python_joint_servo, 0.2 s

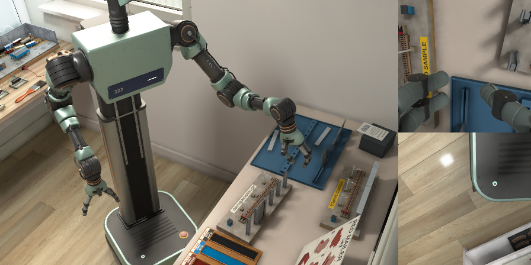R joints -49 1 107 0 -58 -90, 97 -242 670, 0 0 -100, -1 100 0, 126, tips 0 -75 146, 12 74 147, -12 74 147. L joints 21 26 91 17 -93 25, 577 421 949, 32 16 -93, -84 -42 -36, 30, tips 0 24 146, 12 -23 147, -12 -23 147. Torso joints 782. Base. Camera 1451 -519 2139, -66 39 -64, 53 85 -4
right.servo_j([-0.854, 0.011, 1.861, 0.007, -1.009, -1.575])
right.gripper.move(0.126)
right.move_thumb(0.000, -0.075, 0.146)
right.move_index(0.012, 0.074, 0.147)
right.move_middle(-0.012, 0.074, 0.147)
left.servo_j([0.369, 0.446, 1.588, 0.292, -1.628, 0.433])
left.gripper.move(0.030)
left.move_thumb(0.000, 0.024, 0.146)
left.move_index(0.012, -0.023, 0.147)
left.move_middle(-0.012, -0.023, 0.147)
torso.move(0.782)
base.move(0.000, 0.000, 0.000)

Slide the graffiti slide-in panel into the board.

right.servo_j([-0.862, 0.019, 1.861, 0.015, -0.998, -1.573])
left.servo_j([0.357, 0.451, 1.619, 0.296, -1.641, 0.444])
left.move_thumb(0.000, 0.023, 0.145)
left.move_index(0.012, -0.024, 0.147)
base.move(0.025, 0.015, 0.051)
